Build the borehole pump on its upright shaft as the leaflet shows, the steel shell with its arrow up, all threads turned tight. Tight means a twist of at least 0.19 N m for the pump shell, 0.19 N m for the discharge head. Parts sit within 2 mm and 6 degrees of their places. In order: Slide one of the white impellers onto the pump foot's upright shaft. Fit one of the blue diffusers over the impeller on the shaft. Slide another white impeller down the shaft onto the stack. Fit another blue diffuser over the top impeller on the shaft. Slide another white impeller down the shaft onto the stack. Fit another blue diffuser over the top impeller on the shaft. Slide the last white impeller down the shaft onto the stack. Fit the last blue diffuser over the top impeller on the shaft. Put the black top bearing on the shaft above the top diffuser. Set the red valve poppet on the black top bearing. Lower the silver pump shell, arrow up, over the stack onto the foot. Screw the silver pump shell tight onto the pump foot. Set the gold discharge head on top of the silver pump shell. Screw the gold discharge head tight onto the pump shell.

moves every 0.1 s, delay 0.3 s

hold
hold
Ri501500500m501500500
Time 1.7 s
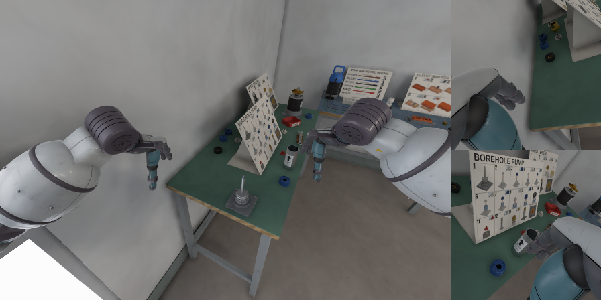C537 R573605373500600500508500600119t521486652i530630654m506630655e649584265 L444607367500600501492501400119t521513652i530370654m506370654e360602277

Ri503500500m502500500
Rm503500500
Ri503501500
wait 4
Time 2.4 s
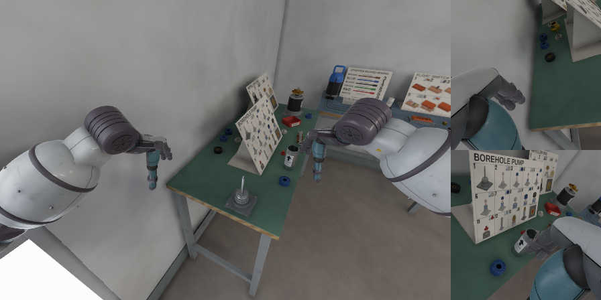C537 R573605373500600500508500600119t521486652i534630653m509630655e649584265 L444607367500600501492501400119t521513652i530370654m506370654e360602277

hold
B501498501
B501496502
B502493503
B503491504
B504489505
B505488506
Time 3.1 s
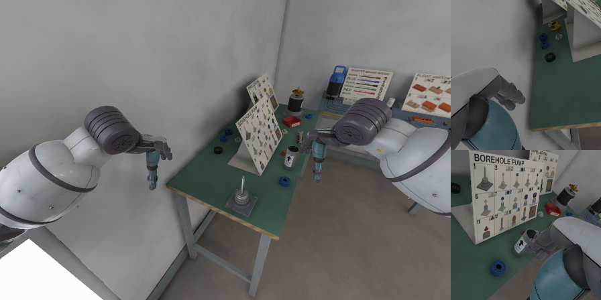C537 R573605373500600500508500600119t521486652i534630654m509630655e649584265 L444607367500600501492501400119t521513652i530370654m506370654e360602277

B505486507
B506483508
B506481509
B507479509
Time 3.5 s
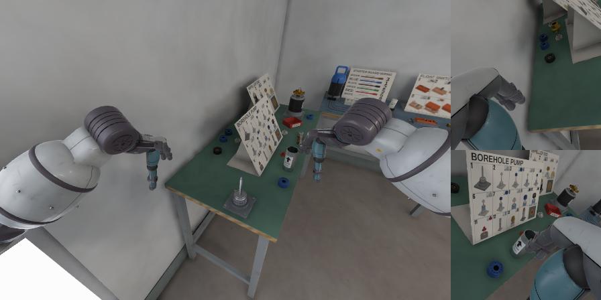C537 R573605373500600500508500600119t521486652i534630654m509630655e648584265 L444607367500600501492501400119t521513652i530370654m506370654e359602277

B508478510
B509476511
B510474513
B510472513
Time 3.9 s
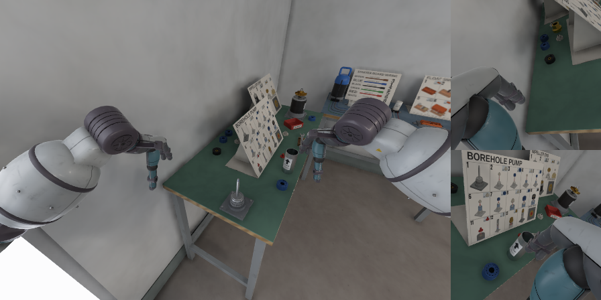C537 R573605373500600500508500600119t521486652i534630654m509630655e648584265 L444607367500600501492501400119t521513652i530370654m506370654e359602277

B510470514
B511469514
B512468516
B512466516
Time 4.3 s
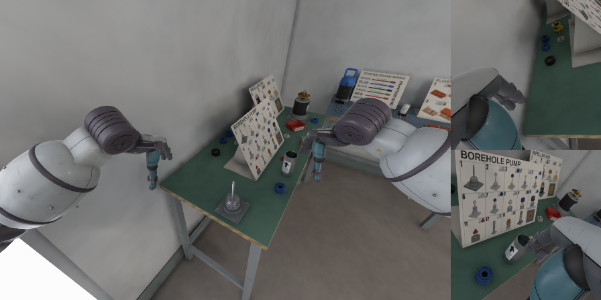C537 R573605373500600500508500600119t521486652i534630654m509630655e649584265 L444607367500600501492501400119t521513652i530370654m506370654e360602277

B513465517
B513464517
B514463518
B514461518
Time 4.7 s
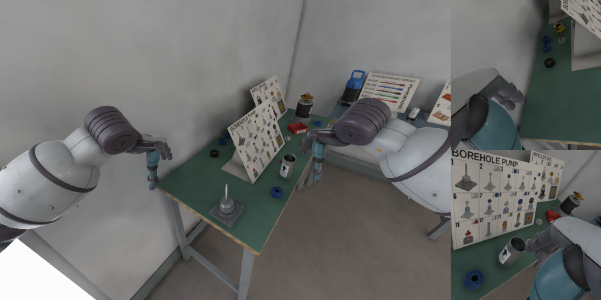C537 R573605373500600500508500600119t521486652i534630654m509630655e647584264 L444607367500600501492501400119t521513652i530370654m506370654e358602277

B514460519
B514459519
B515459519
B516458519
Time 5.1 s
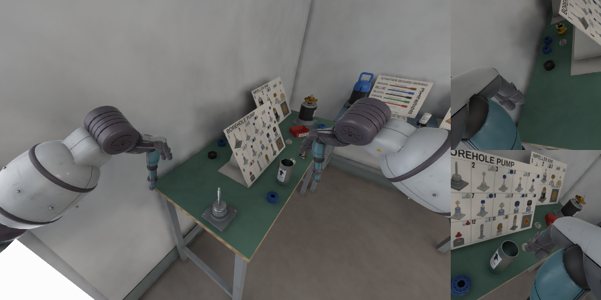C537 R573605373500600500508500600119t521486652i534630654m509630655e647584264 L444607367500600501492501400119t521513652i530370654m506370654e358602277

B516458520
B516457521
B516457521
B516456521
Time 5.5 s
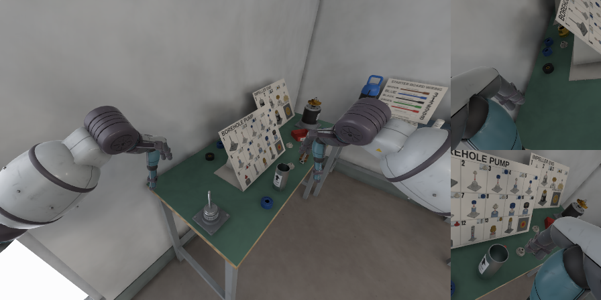C537 R573605373500600500508500600119t521486652i534630654m509630655e647584264 L444607367500600501492501400119t521513652i530370654m506370654e358602277

B515456520
B516456520
B516456520
B516456521
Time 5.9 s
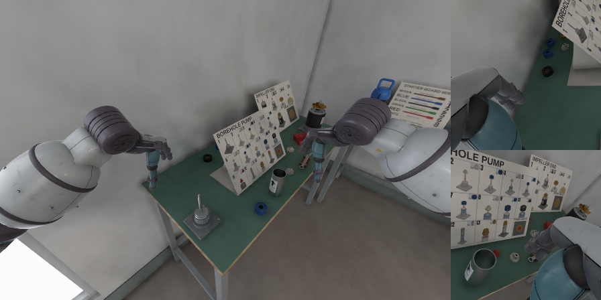C537 R573605373500600500508500600119t521486652i534630654m509630655e647584264 L444607367500600501492501400119t521513652i530370654m506370654e358602277

B516457521
B516457521
B515457520
B515458520
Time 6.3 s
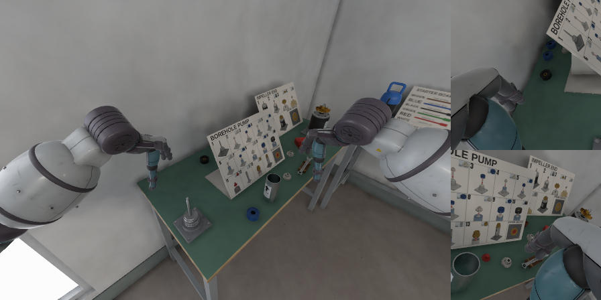C537 R573605373500600500508500600119t521486652i534630654m509630655e648584265 L444607367500600501492501400119t521513652i530370654m506370654e359602277

B515459519
B515460519
B514460519
B514461519
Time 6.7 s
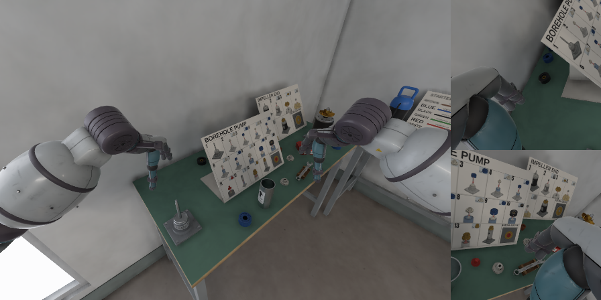C537 R573605373500600500508500600119t521486652i534630654m509630655e647584264 L444607367500600501492501400119t521513652i530370654m506370654e358602277

B514462518
B513463517
B513465516
B512466516
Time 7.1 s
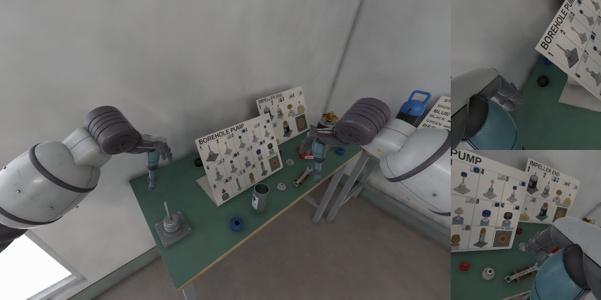C537 R573605373500600500508500600119t521486652i534630654m509630655e647584264 L444607367500600501492501400119t521513652i530370654m506370654e358602277

B512468515
B511469515
B511470514
B510472513
